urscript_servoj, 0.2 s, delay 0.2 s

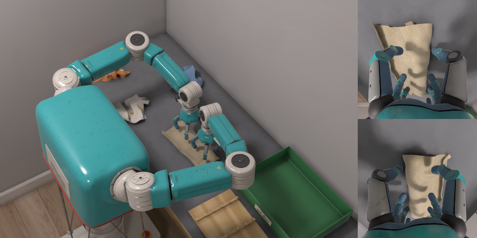R joints 91 45 -80 104 -88 81 122, 444 -112 46, 0 1 -100, -72 70 1, 78, tips 0 -46 123, 45 0 123, 0 45 123, -45 0 123. L joints 100 28 -86 91 -83 77 127, 440 9 48, 0 -1 -100, 71 70 -1, 78, tips 0 46 124, 45 0 123, 0 -45 123, -45 0 123. Torso joints 311. Base. Camera -270 -937 1484, 37 53 -76, 83 -55 2
servoj([1.5844, 0.7777, -1.4037, 1.8124, -1.5354, 1.4098, 2.1254]) # right
rq_move(97) # right
set_thumb([0.000, -0.046, 0.123]) # right
set_index([0.045, 0.000, 0.123]) # right
set_middle([0.000, 0.045, 0.123]) # right
set_ring([-0.045, 0.000, 0.123]) # right
servoj([1.7414, 0.4848, -1.5048, 1.5890, -1.4463, 1.3435, 2.2148]) # left
rq_move(98) # left
set_thumb([0.000, 0.046, 0.124]) # left
set_index([0.045, 0.000, 0.123]) # left
set_middle([0.000, -0.045, 0.123]) # left
set_ring([-0.045, 0.000, 0.123]) # left
set_torso([0.311])
set_base([0.000, 0.000, 0.0000])

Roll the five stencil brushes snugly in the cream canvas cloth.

servoj([1.5822, 0.7749, -1.4052, 1.8042, -1.5379, 1.4080, 2.1206]) # right
set_middle([0.000, 0.046, 0.123]) # right
set_ring([-0.046, 0.000, 0.123]) # right
servoj([1.7389, 0.4834, -1.5063, 1.5839, -1.4480, 1.3423, 2.2113]) # left
rq_move(96) # left
set_thumb([0.000, 0.046, 0.123]) # left
set_middle([0.000, -0.046, 0.123]) # left
set_ring([-0.046, 0.000, 0.123]) # left
